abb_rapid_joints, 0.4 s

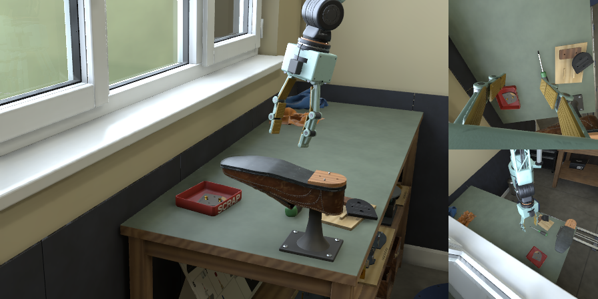R joints -23 39 119 -8 10 -17, 707 275 968, 20 6 -98, -72 68 -11, 102. Torso joints 213. Base. Camera 691 1876 1429, 12 -94 -31, -99 -13 2
MoveAbsJ [-22.7,38.9,119.1,-8.0,10.2,-16.9], vmax, fine, tool0;
g_MoveTo 102.3;
Set_torso [212.7];
Set_base [0.0,0.0,0.0];

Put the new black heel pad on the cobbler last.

MoveAbsJ [-20.9,37.1,123.5,28.9,14.7,-24.4], vmax, fine, tool0;
